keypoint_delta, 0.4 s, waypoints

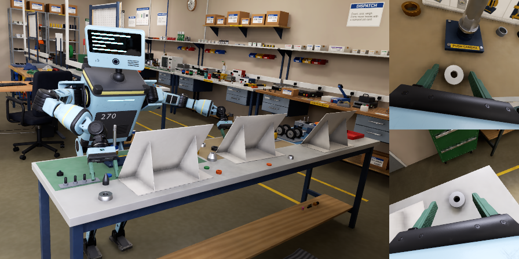R -316 535 1197, 32 73 -61, -89 1 -46, 84. L 302 602 2209, 32 72 -62, -88 -1 -47, 71. Base. Camera 1438, 2 25 97, 100 -9 0

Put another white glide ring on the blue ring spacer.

R500500500 L499499499533500517466499482 B500500500
